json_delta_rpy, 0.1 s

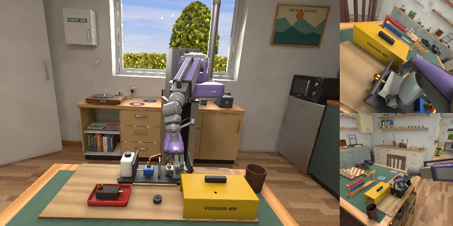R 595 -277 360, 3 9 -100, 96 -27 0, 53, tips 15 10 123, 23 79 123, 6 79 123, -8 29 64, -17 32 56. Base. Camera 1175 -510 758, -92 29 -28, 29 96 5

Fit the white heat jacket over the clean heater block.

{"arm": {"grip": 0.62, "thumb": {"thumb_x": 0.1, "thumb_y": -1.0, "thumb_z": 0.1}, "ring": {"ring_x": 1.5, "ring_y": -0.1, "ring_z": 0.1}}}
